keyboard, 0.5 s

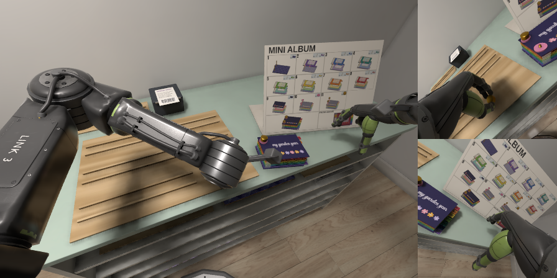R 412 378 379, 0 100 0, -9 0 100, 96, tips 15 -11 123, 24 104 125, 7 106 126, -10 40 66, -21 39 59. L 18 431 288, -2 100 3, 17 3 -98, 15, tips 15 -30 124, 23 -60 125, 6 -59 126, -9 -40 58, -21 -41 53. Base. Head 6 46. Camera 1275, 0 72 70, 100 0 0

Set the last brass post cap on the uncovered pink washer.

L> d1 r13 s1 q20 x14 thumb 0 -1 -1 middle 0 1 0 ring -1 -2 -2 little 0 -1 -2
